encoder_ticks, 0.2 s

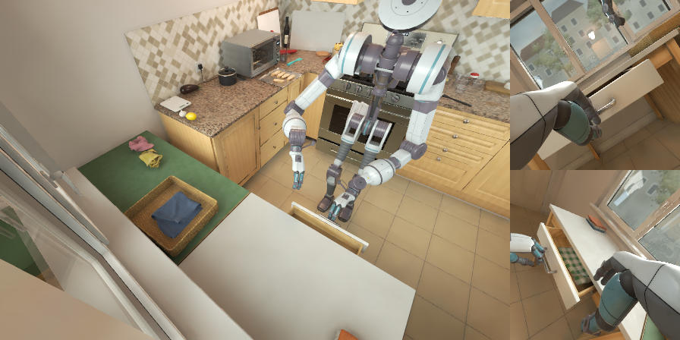R joints 28 34 -28 110 35 -63 -1, 645 -149 872, 14 -1 -99, 81 58 11, 86, tips 21 4 153, 30 111 154, 5 111 154. L joints 5 13 -25 93 -54 -23 68, 615 96 681, 58 -3 -81, -81 5 -58, 4, tips 21 -46 153, 30 -70 154, 6 -71 155. Torso joints 549. Base. Camera 1465 237 1859, -54 -45 -71, -62 79 -4
2371,2433,1732,3302,2447,1330,2034,86,21,4,153,30,111,154,5,111,154,2104,2199,1768,3111,1430,1786,2825,4,21,-46,153,30,-70,154,6,-71,155,549,0,0,2048

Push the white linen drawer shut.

2373,2433,1732,3301,2449,1329,2034,86,21,5,153,30,111,154,5,111,154,2148,2204,1756,3077,1462,1785,2814,11,21,-46,154,30,-71,154,5,-84,159,548,0,0,2048
